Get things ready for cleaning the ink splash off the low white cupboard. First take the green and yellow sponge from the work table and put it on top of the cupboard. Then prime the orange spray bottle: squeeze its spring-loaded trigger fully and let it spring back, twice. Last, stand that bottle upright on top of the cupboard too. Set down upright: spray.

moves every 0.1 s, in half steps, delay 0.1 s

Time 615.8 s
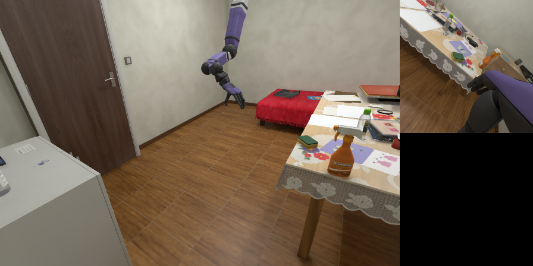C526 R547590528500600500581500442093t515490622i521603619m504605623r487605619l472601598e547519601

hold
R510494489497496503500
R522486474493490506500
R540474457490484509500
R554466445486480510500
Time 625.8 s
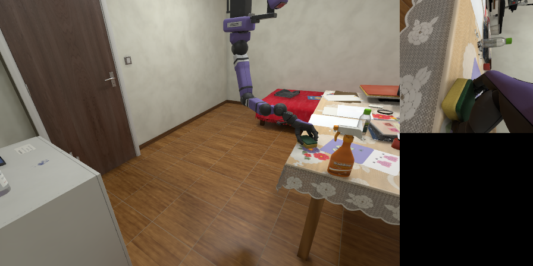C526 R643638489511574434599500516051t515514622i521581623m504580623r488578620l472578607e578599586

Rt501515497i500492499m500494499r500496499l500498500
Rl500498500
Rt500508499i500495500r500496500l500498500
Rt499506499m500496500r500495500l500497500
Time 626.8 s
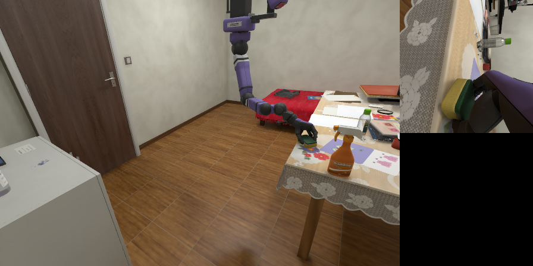C526 R643636489511574434599500516046t515515622i521578623m504576623r487572620l472572607e578599586

R492418500500506500500i500498500
R479416499498518499500t499505499
R466424496495530497500
R456434499495536495500
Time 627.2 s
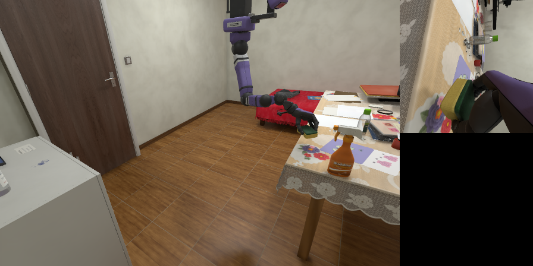C526 R641621488507573432599499510048t516514623i521578623m504576623r487572620l472572607e578599584

R455436495495538495500
R455440493493538496500
R457440494493536496500
R460448498493534496500
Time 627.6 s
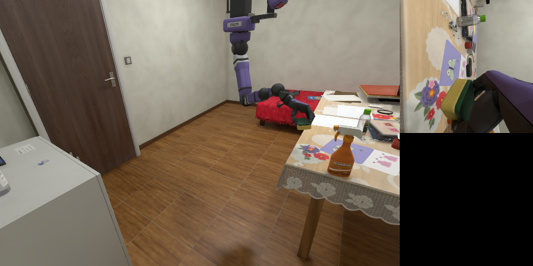C526 R630607487490570430598496482049t516513623i521578623m504576623r487572620l472572607e578601590

R464454497493530496500
R477472500495518497500
hold
hold
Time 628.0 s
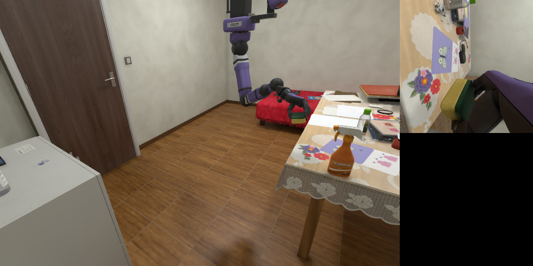C526 R624599487480568430594492466049t516513623i521578623m504576623r487572620l472572607e579603595

hold
R500502500500502502500
hold
Ri500498500
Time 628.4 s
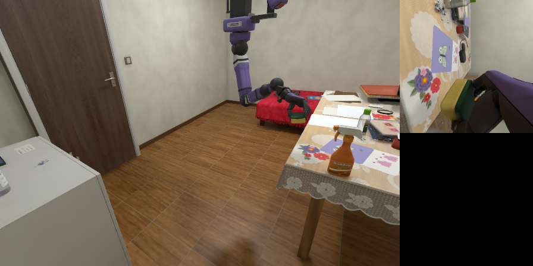C526 R624599487479568430593493465049t516513623i521578623m504576623r487572620l472572607e579603595

hold
B500499499
B500497495
B500493488
B500489480
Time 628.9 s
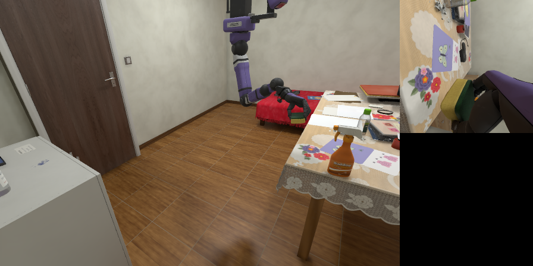C526 R623599486479568430593493465049t516513623i521578623m504576623r487572620l472572607e579603595

B500484472
B501479465
B502474458
B502469452
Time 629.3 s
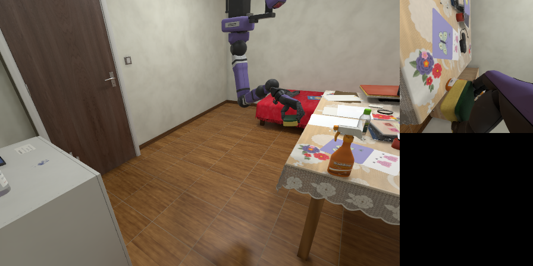C526 R612599479475568431591493459049t516513623i521578623m504576623r487572620l472572607e573603590

B503464445
B506460439
B509456433
R501498498 B511451428
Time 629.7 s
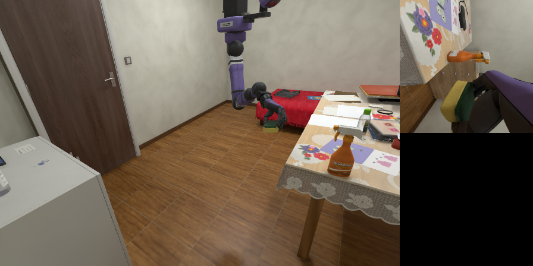C526 R579599462464568436583493445049t516513623i521578623m504576623r487572620l472572607e560603578

B514447424
B519444420
B523443416
B527441413
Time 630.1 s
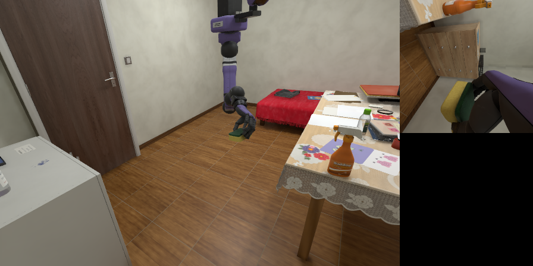C526 R536599443452568445570493429049t516513623i521578623m504576623r487572620l472572607e541603560

B532441411
B537441410
B541442409
B545445409
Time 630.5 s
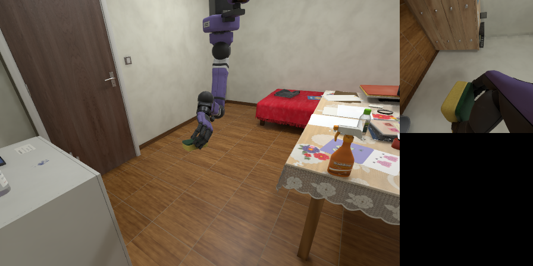C526 R484599428440568459551493414049t516513623i521578623m504576623r487572620l472572607e518603540

B548449409
B549453411
B551457412
B552462414
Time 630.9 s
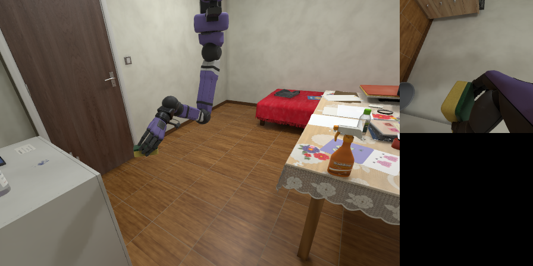C526 R433599421431568475527493404049t516513623i521578623m504576623r487572620l472572607e494603521

B551467417
B549472421
B547477425
B544482430
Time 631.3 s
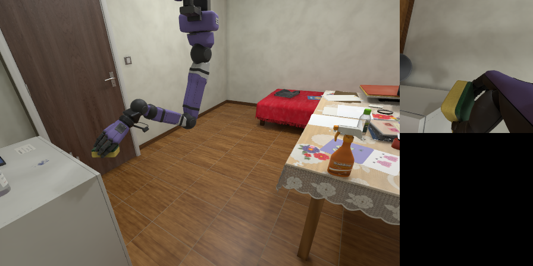C526 R395599422427568490507493401049t516513623i521578623m504576623r487572620l472572607e474603506

B540486435
B536489441
B533491447
B528494453
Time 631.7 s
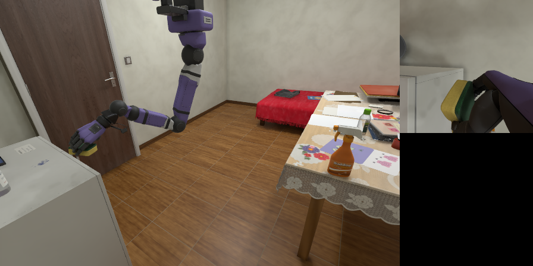C526 R363599430427568505486493401049t516513623i521578623m504576623r487572620l472572607e460603497

B524496460
B519497467
B515498475
B510499482
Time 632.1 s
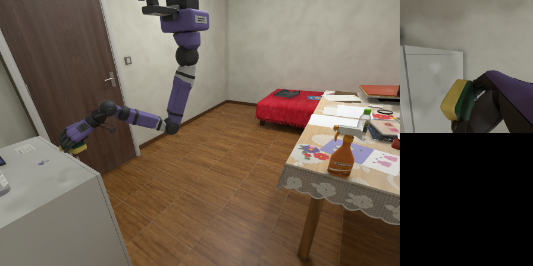C526 R349599437428568514474493404049t516513623i521578623m504576623r487572620l472572607e452603492

B505500490
hold
hold
hold
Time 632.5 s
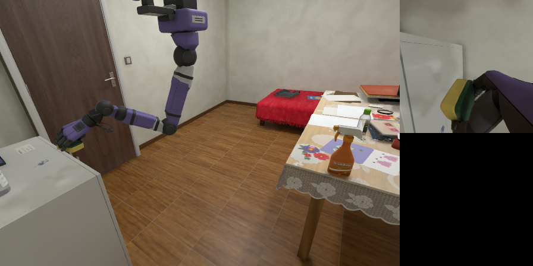C526 R345599439429568517471493405049t516513623i521578623m504576623r487572620l472572607e451603491

hold
R488508493502492500500
R476518486503484497500
R460528481505476495500
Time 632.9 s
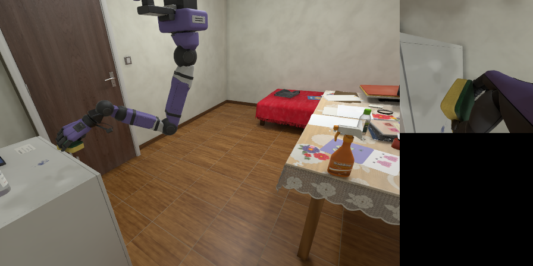C526 R345600439428568516473493404049t516513623i521578623m504576623r487572620l472572607e450603491

R454534475504472493500
R449542470504468491500
R446544468504464491500
R450542474504466493500
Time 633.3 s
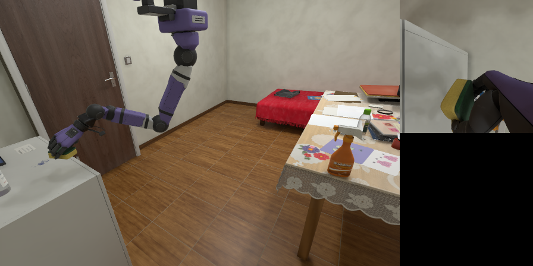C526 R336606434429571505490497401049t516513623i521578623m504576623r487572620l472572607e437597491

R459544477504472493500
R473550484503482495500
R485552491501490498500
R496552499
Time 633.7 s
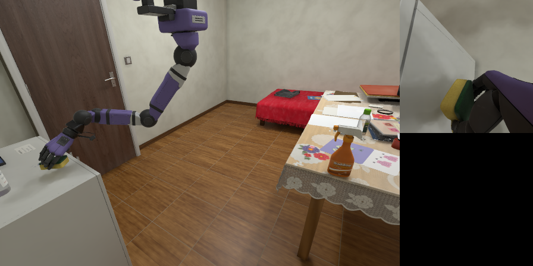C526 R328616428433574494509500400049t516513623i521578623m504576623r487572620l472572607e425589490

R500546500
R500530500t499501500i500502500m500503500r500504500l500505500
Rt499494500i500509500m500511500r500514500l500512498
Rt499490500i500513499m500516500r500517500l500518496
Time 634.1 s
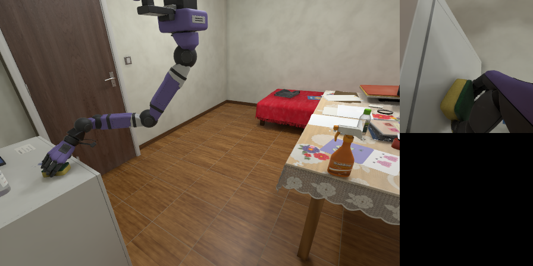C526 R327624428433574493511500401049t516513623i521578623m504576623r487572620l472572607e425590490

Rt500490499i500511498m500514499r500517499
Ri500507499m500508499l500509497
Rt500498499i500502499m500502499r500504499l500504498
hold
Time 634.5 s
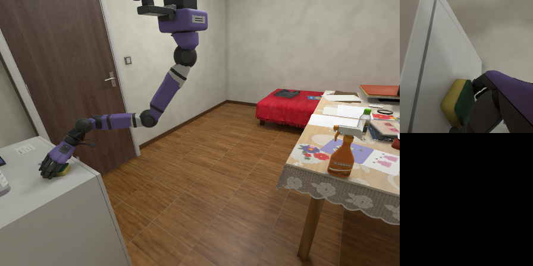C526 R327625428433574493511500401076t515502622i521593622m504593623r487593619l472591604e426590490

hold
hold
hold
R500478500t500498500i500502500m500502500r500502500l500502499
R502452500
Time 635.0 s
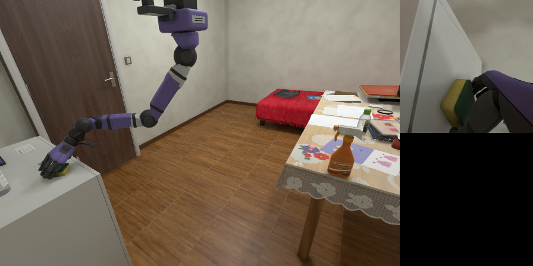C526 R327625428433574493511500401076t515502622i521593621m504593622r487593619l472593603e426590490

R502426501499504502500t500496501i500503500m500504501r500504500l500503499
R507422502499512504500t500498501m500502501r500502500
R516440504496522509500t500497500i500503499m500503500r500503500l500502499
R524464504495530514500t500497500m500503500r500503500l500502499
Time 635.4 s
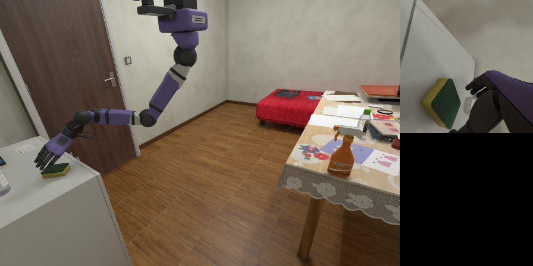C526 R327612429432573495507500400083t515498622i521596621m504597623r487597619l472596602e425589490

R528482505494534518500l500502499
R528484505495536520500t500497500i500502499m500502500r501503500l500502499
R527484508495536520500
R527484508496536517500t500498500i500502500m500502500r500502500l500502499
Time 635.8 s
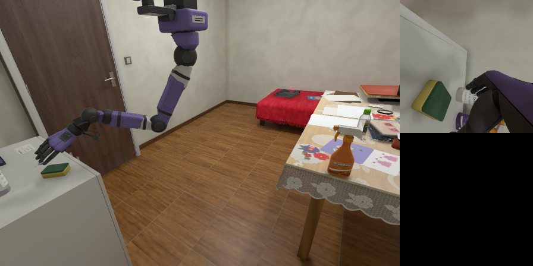C526 R332606430425565508486496401088t515495622i521598621m504599623r487600619l472598600e440598488

R525486510496536517500
R525486508497536519500t500498500i500502500m500502500r500502500
R525488510497538519500
R525490510497538519500i500502499m501502500l500501499
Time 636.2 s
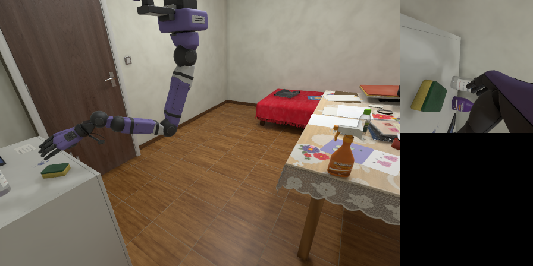C526 R337602432421557524464489408092t515493622i521600620m503601623r487602619l472599600e452603484

R523488509497538519500t500499500
R523488509498538517500t500498500m500502500r500501501l500501499
R522486507498538517500i500501500
R522486507498536517500i500501500m500502500r500502500l500500501
